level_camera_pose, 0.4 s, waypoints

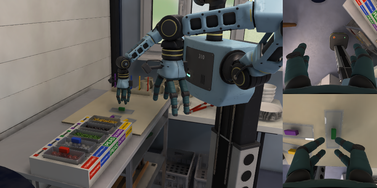R -95 531 1472, 1 100 -1, 27 1 96, 24, tips 18 -20 131, 19 20 131, -19 20 131, -19 -20 131. L 89 281 761, 0 100 0, -36 0 93, 112, tips 19 66 131, 19 -66 131, -19 -66 131, -19 66 131. Base. Camera 619, 0 32 95, 100 -1 0
R476633618501600499527501596024t500500500i500500500m500500500r500500500 L522570440500600500464500593112t500500500i500500500m500500500r500500500 B500500500

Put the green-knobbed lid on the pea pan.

R477638621500600500526500596024
